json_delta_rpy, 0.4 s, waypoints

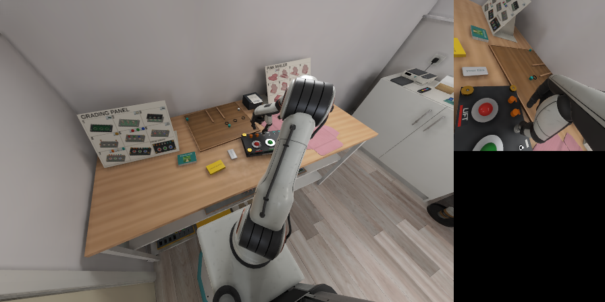R 579 -342 78, -1 0 -100, 83 55 -1, 23, tips 22 35 176, 22 98 179, 9 62 106, -14 57 94, -31 55 85. Base. Camera 10 125 732, 58 -25 -78, -40 -92 0

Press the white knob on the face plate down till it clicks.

{"arm": {"position": {"x": -1.8, "y": 0.9, "z": -21.6}, "rotation": {"roll": 0.2, "pitch": -0.3, "yaw": 0.1}, "thumb": {"thumb_x": -0.6, "thumb_y": -0.4, "thumb_z": 0.3}, "index": {"index_x": -0.1, "index_y": -0.4, "index_z": -0.1}, "middle": {"middle_x": -0.1, "middle_y": 0.1, "middle_z": 0.3}, "ring": {"ring_x": -0.1, "ring_y": 0.1, "ring_z": 0.2}, "little": {"little_x": 0.6, "little_y": 0.2, "little_z": -0.8}}, "base": {"forward": 0.0, "left": 0.1, "turn_left": 0.0}}
